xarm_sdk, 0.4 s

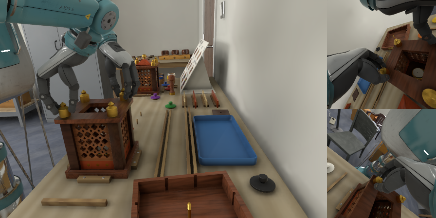R 318 -51 1002, 0 0 -100, -100 1 0, 19, tips 15 29 125, 24 63 126, 6 64 126. L 428 62 1000, 0 1 -100, -86 52 0, 21, tips 16 -28 125, 24 -64 125, 7 -63 126. Base. Camera 590 -494 1153, -9 94 -34, 100 8 -5
right.set_servo_cartesian([318.5, -50.9, 1001.7, -180.0, 0.0, -90.8])
right.set_gripper_position(169)
right.move_thumb(14.8, 29.4, 124.6)
right.move_index(24.4, 63.1, 125.9)
right.move_middle(6.2, 63.8, 126.0)
left.set_servo_cartesian([428.3, 61.5, 999.5, 179.8, 0.2, -121.2])
left.set_gripper_position(182)
left.move_thumb(15.5, -28.1, 124.6)
left.move_index(23.8, -64.1, 125.1)
left.move_middle(6.5, -63.3, 125.6)
base.move(0.0, 0.0, 0.0)

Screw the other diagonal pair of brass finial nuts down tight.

right.set_servo_cartesian([318.9, -51.3, 1001.2, -179.9, -0.1, -121.2])
right.set_gripper_position(13)
right.move_thumb(17.2, 49.0, 118.2)
right.move_index(22.2, 51.0, 122.0)
right.move_middle(5.8, 53.9, 121.6)
left.set_servo_cartesian([428.5, 62.1, 999.5, 179.6, 0.0, -151.2])
left.set_gripper_position(25)
left.move_thumb(16.8, -46.7, 118.4)
left.move_index(22.6, -54.6, 122.4)
left.move_middle(5.5, -56.0, 121.4)
base.move(-0.1, 0.2, 0.0)
